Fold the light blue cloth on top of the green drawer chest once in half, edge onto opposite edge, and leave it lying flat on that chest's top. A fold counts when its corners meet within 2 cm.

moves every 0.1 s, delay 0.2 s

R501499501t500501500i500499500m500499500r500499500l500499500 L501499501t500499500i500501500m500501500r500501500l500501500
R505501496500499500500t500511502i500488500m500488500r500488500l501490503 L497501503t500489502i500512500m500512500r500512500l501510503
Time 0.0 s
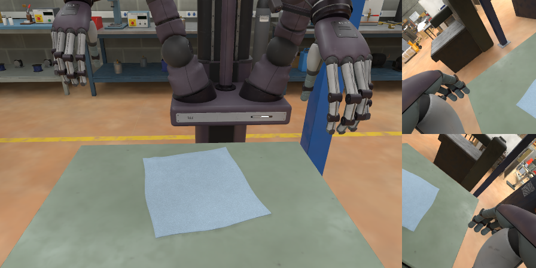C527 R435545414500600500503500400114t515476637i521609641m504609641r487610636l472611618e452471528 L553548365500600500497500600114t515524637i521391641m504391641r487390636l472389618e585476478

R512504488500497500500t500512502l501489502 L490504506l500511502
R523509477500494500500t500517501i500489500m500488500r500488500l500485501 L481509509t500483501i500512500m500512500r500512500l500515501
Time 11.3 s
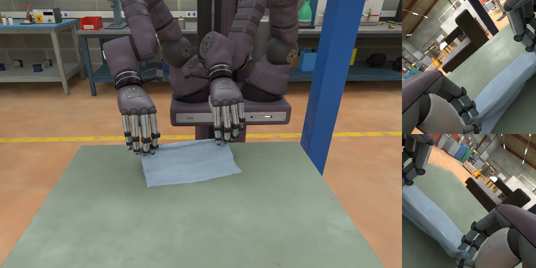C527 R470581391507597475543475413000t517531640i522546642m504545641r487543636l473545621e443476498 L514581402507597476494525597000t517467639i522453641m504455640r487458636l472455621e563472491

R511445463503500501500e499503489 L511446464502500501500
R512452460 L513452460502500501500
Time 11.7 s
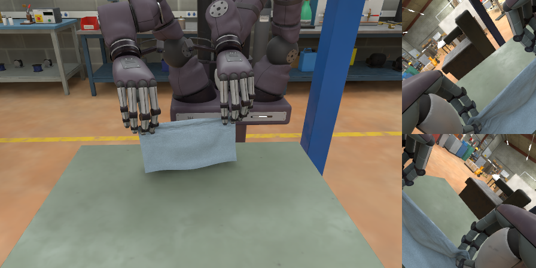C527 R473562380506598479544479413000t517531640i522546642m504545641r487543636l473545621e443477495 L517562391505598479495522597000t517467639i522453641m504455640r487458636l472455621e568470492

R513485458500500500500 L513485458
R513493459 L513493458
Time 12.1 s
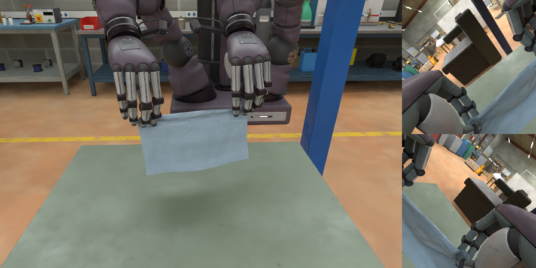C527 R477553365506598480543480412000t517531640i522546642m504545641r487543636l473545621e442482483 L521553376505598481495520598000t517467639i522453641m504455640r487458636l472455621e567473486

R512499460 L513499460
R511499462 L512499462
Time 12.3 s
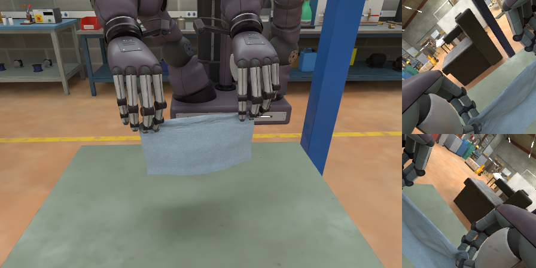C527 R479553357506598481544480412000t517531640i522546642m504545641r487543636l473545621e442485476 L522553369506598481495520598000t517467639i522453641m504455640r487458636l472455621e565475481

R510499469 L510499469
R507499478 L508499478
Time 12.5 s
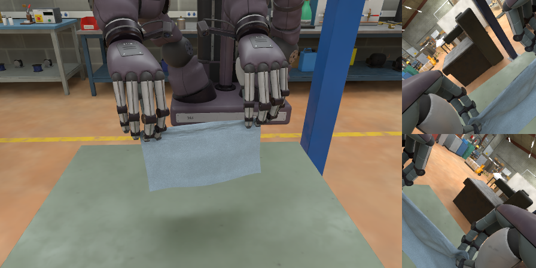C527 R481553350506598481544480412000t517531640i522546642m504545641r487543636l473545621e443488470 L524553362506598480495520598000t517467639i522453641m504455640r487458636l472455621e564477477

R505499488 L505499488
hold
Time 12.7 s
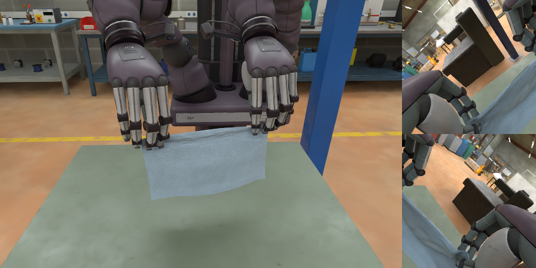C527 R482554345506598481544480412000t517531640i522546642m504545641r487543636l473545621e444491466 L526553356506598481495520598000t517467639i522453641m504455640r487458636l472455621e564479474

hold
hold
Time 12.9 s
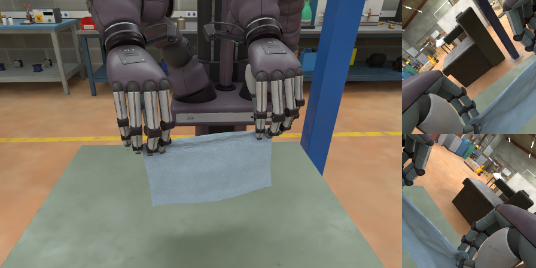C527 R483554343506598480544480412000t517531640i522546642m504545641r487543636l473545621e444492465 L526553354506598480495520598000t517467639i522453641m504455640r487458636l472455621e563480473

hold
hold
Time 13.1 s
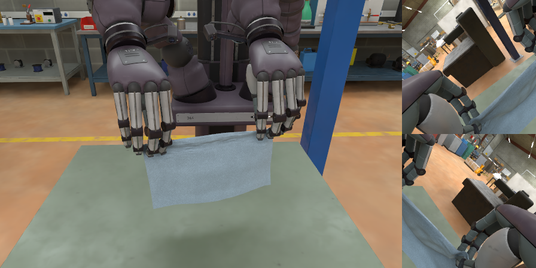C527 R483553342506598480544480412000t517531640i522546642m504545641r487543636l473545621e444492465 L527553354506598480495520598000t517467639i522453641m504455640r487458636l472455621e563480473

hold
hold
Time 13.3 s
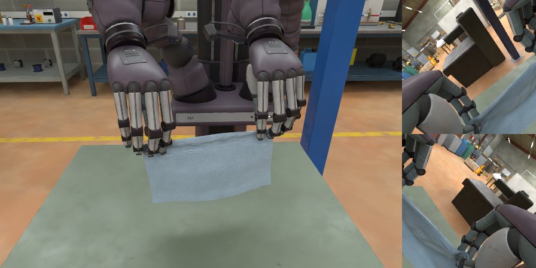C527 R483554342506598480544480412000t517531640i522546642m504545641r487543636l473545621e444492465 L527553354506598480495520598000t517467639i522453641m504455640r487458636l472455621e563480473

hold
hold
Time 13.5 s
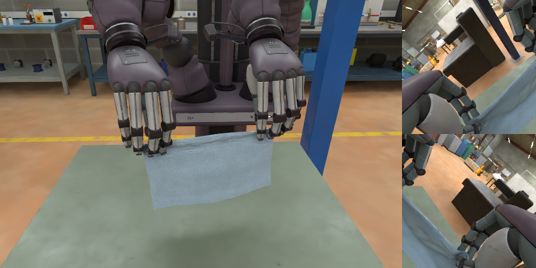C527 R483554342506598480544480412000t517531640i522546642m504545641r487543636l473545621e444492465 L527553354506598480495520598000t517467639i522453641m504455640r487458636l472455621e563480473

hold
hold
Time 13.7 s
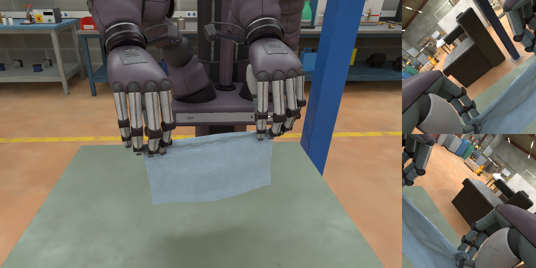C527 R483554342506598480544480412000t517531640i522546642m504545641r487543636l473545621e444492465 L527553354506598480495520598000t517467639i522453641m504455640r487458636l472455621e563480473

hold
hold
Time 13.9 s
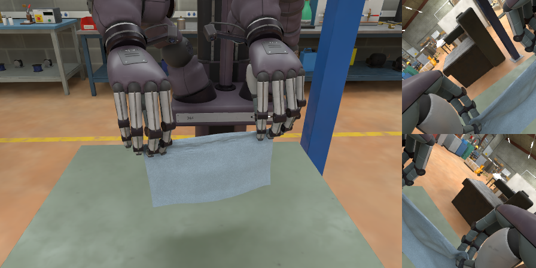C527 R483554342506598480544480412000t517531640i522546642m504545641r487543636l473545621e444492465 L527553354506598480495520598000t517467639i522453641m504455640r487458636l472455621e563480473

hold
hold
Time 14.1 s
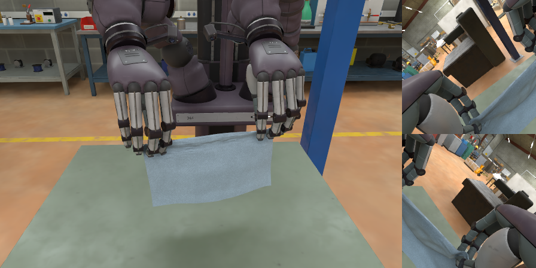C527 R483554342506598480543480412000t517531640i522546642m504545641r487543636l473545621e444492465 L527553354506598480495520598000t517467639i522453641m504455640r487458636l472455621e563480473

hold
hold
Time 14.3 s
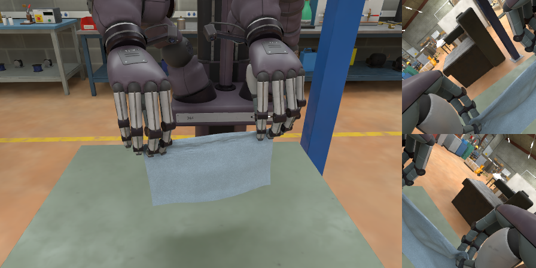C527 R483554342506598480543480412000t517531640i522546642m504545641r487543636l473545621e444492465 L527553354506598480495520598000t517467639i522453641m504455640r487458636l472455621e563480473

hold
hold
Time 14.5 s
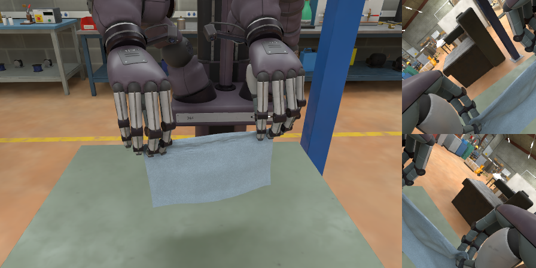C527 R483554342506598480543480412000t517531640i522546642m504545641r487543636l473545621e444492465 L527553354506598480495520598000t517467639i522453641m504455640r487458636l472455621e563480473

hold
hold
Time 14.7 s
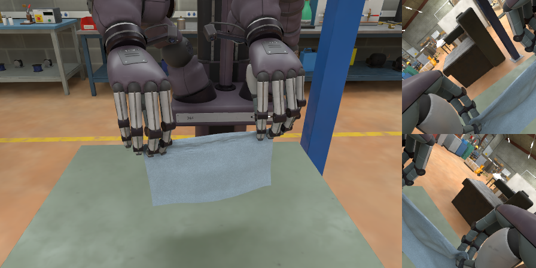C527 R483554342506598480543480412000t517531640i522546642m504545641r487543636l473545621e444492465 L527553354506598480495520598000t517467639i522453641m504455640r487458636l472455621e563480473

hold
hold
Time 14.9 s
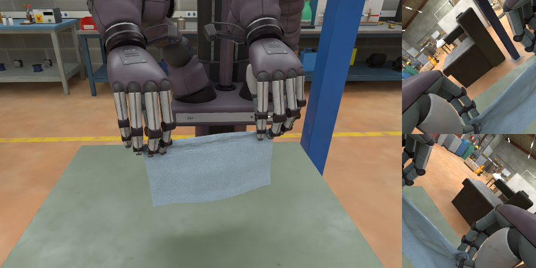C527 R483554342506598480543480412000t517531640i522546642m504545641r487543636l473545621e444492465 L527553354506598480495520598000t517467639i522453641m504455640r487458636l472455621e563480473

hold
R499505505 L500507505
R498513510 L499514510
R496522518 L496523518
R494527525 L494526525
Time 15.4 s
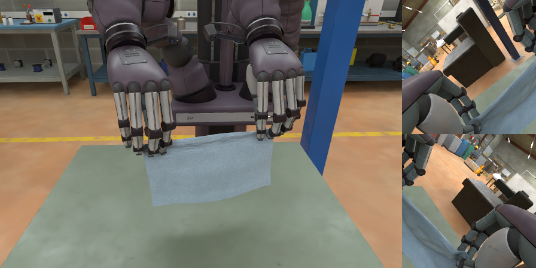C527 R483554343506598480544479412000t517531640i522546642m504545641r487543636l473545621e444491465 L527555354506598480495520598000t517467639i522453641m504455640r487458636l472455621e563480473

R492527533 L492527533
R489524539 L491524540
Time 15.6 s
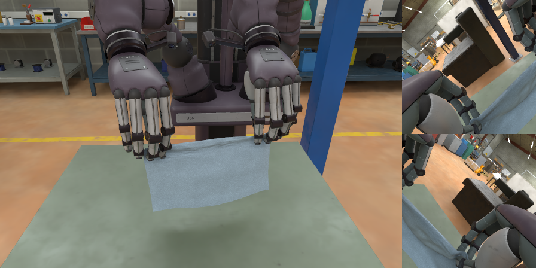C527 R482558346506598480543479412000t517531640i522546642m504545641r487543636l473545621e443490468 L526559357506598480495520598000t517467639i522453641m504455640r487458636l472455621e561479475

R488518545 L489518545
R488514548499500500500 L488514548499500500500
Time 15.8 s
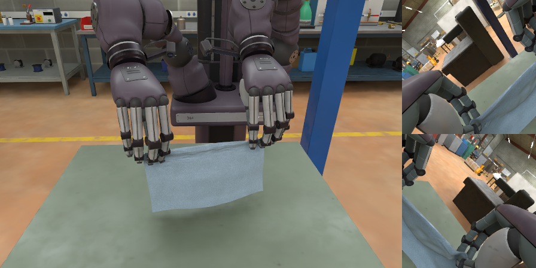C527 R481563351506598480544479412000t517531640i522546642m504545641r487543636l473545621e443487472 L524563363506598480495520598000t517467639i522453641m504455640r487458636l472455621e560477478

R487512550 L488512550
R487513551499500500500 L488514551499500500500
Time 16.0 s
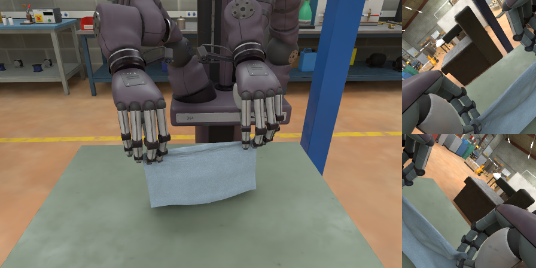C527 R479566357506598480543479412000t517531640i522546642m504545641r487543636l473545621e443485475 L523566368506598480495521598000t517467639i522453641m504455640r487458636l472455621e560476481

R487517550499500500500 L488517550498500500500
R488521547498500500500 L488521547498500500500
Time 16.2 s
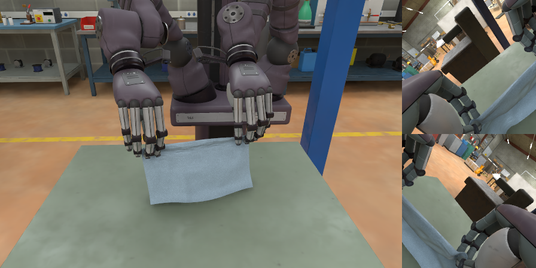C527 R476569367506598479543478413000t517531640i522546642m504545641r487543636l473545621e443480485 L520569379506598479495522597000t517467639i522453641m504455640r487458636l472455621e561473487

R490527543498500499500 L489527544498500499500
R491531540497499499500 L491531540498500499500
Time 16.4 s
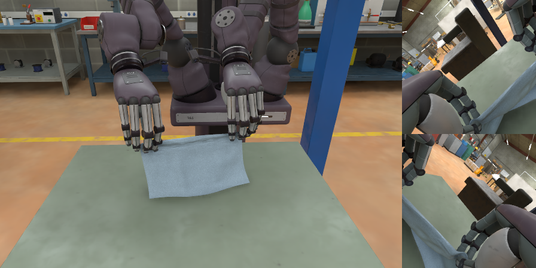C527 R475571374506597478543478413000t517531640i522546642m504545641r487543636l473545621e444479488 L518571385506597478495522597000t517467639i522453641m504455640r487458636l472455621e561473489

R492533535 L492533536498500499500
R492533531498500500500 L493533531498500500500
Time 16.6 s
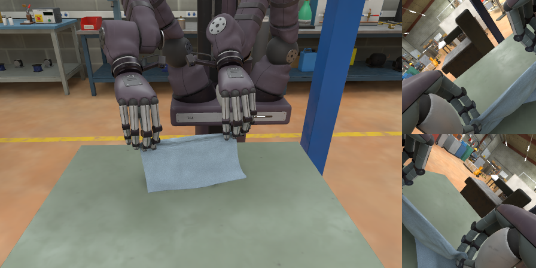C527 R473575381506597476543476413000t517531640i522546642m504545641r487543636l473545621e445476492 L516575393506597476495524597000t517467639i522453641m504455640r487458636l472455621e561472490

R494529525 L494529525
R496524519499500500500 L496523519499500500500
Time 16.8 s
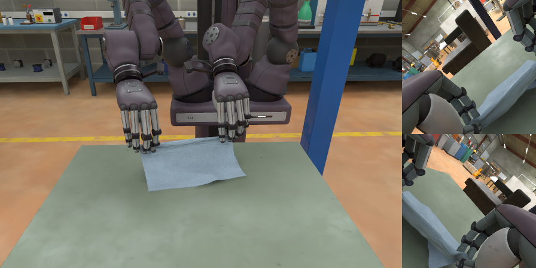C527 R471582389507596474543474414000t517531640i522546642m504545641r487543636l473545621e446476494 L514582400507596475495526596000t517467639i522453641m504455640r487458636l472455621e558473490

R498514512 L498514512
hold
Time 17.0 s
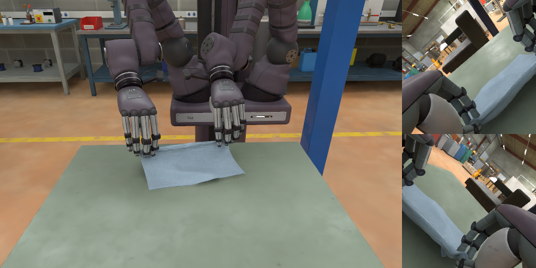C527 R470587393507596474543473414000t517531640i522546642m504545641r487543636l473545621e446476493 L513587404507596474495527596000t517467639i522453641m504455640r487458636l472455621e556474489

hold
hold
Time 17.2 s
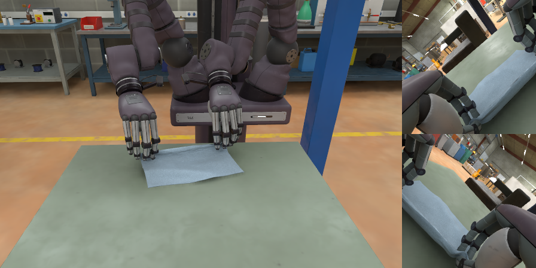C527 R469590395507596473543473414000t517531640i522546642m504545641r487543636l473545621e445476493 L513590406507596473495527596000t517467639i522453641m504455640r487458636l472455621e555474489

hold
hold
R502486496501500500500 L503486496501500500500e504496507
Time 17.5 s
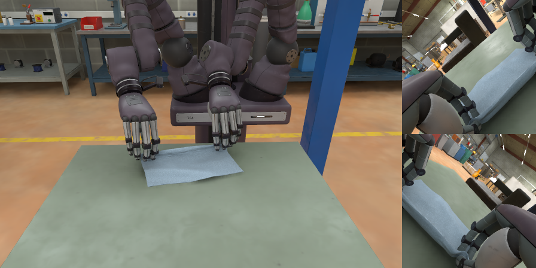C527 R469590395507596473543473414000t517531640i522546642m504545641r487543636l473545621e445476493 L513590406507596474495527596000t517467639i522453641m504455640r487458636l472455621e555474489

R504473491502500501500 L504473491e511493512
R505463486 L505464487502500501500e516492514
R505463485502500501500 L505463486
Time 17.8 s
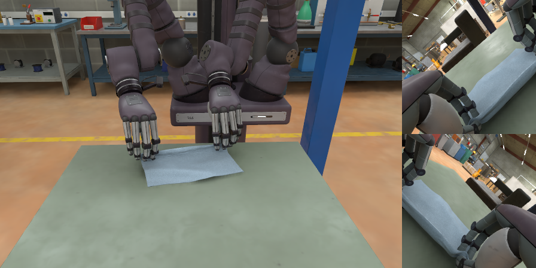C527 R469588394507596474543473414000t517531640i522546642m504545641r487543636l473545621e446476495 L513588405507596474495526596000t517467639i522453641m504455640r487458636l472455621e556473491

R505463484 L506463484502500501500
R504468486502500500500 L505467486
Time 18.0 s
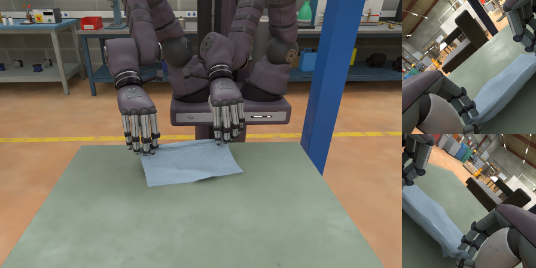C527 R470582391507597475544475414000t517531640i522546642m504545641r487543636l473545621e446475497 L514582403506597475495525597000t517467639i522453641m504455640r487458636l472455621e560472493

R504473488 L504473488502500500500
R504478490501500500500 L504478490
